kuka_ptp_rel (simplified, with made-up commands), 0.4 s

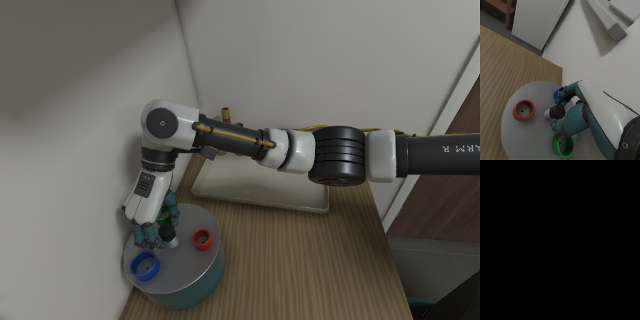R joints 57 56 57 67 -93 -50, 515 -607 909, 0 0 -100, 88 47 0, 33, tips 15 23 124, 24 71 126, 7 71 125, -10 40 66, -21 39 60. Torso joints 240. Base. Camera 520 -283 1325, -39 -63 -67, -80 59 -9

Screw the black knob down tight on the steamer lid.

PTP_REL {A1 -2.78, A2 1.08, A3 3.00, A4 1.20, A5 1.84, A6 4.02}
GRIP(12.1)
SET_thumb({thumb_x -0.6, thumb_y 5.2, thumb_z -0.1})
SET_index({index_x -0.9, index_y -6.7, index_z 0.0})
SET_middle({middle_x 0.0, middle_y -4.9, middle_z 0.0})
